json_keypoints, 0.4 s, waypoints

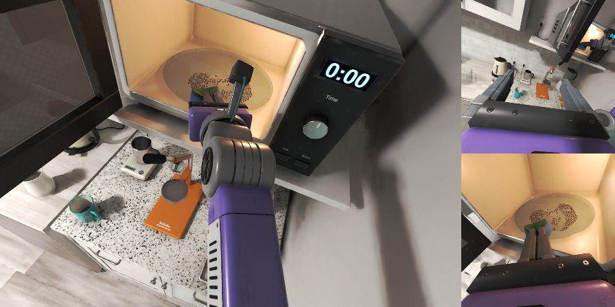R 440 -429 684, 91 -28 -32, -29 -96 1, 7. L 294 264 586, 67 -74 -8, -72 -67 16, 94. Camera 127 -261 959, 50 -41 -76, -44 -88 18
{"right": {"points": [331.3, -395.5, 722.1, 444.0, -416.5, 684.1, 436.1, -442.0, 684.3]}, "left": {"points": [213.9, 352.3, 595.5, 252.9, 225.3, 594.7, 335.3, 302.0, 576.6]}}

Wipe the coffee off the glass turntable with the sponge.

{"right": {"points": [406.4, -414.5, 720.0, 518.7, -425.2, 677.4, 513.8, -449.4, 677.6]}, "left": {"points": [214.8, 352.0, 595.3, 253.9, 225.1, 594.5, 336.3, 301.7, 576.4]}}
